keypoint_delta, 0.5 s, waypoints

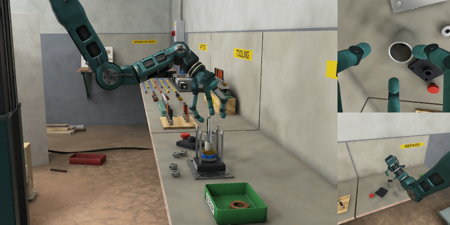R 149 280 1360, 25 97 6, -76 16 63, 67, tips 0 -46 153, 34 20 152, -34 20 153. Base. Camera 433, 0 20 98, 100 1 0

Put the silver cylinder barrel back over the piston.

R536546532448521504434494471t500505500i502501500m499501499 B500500500
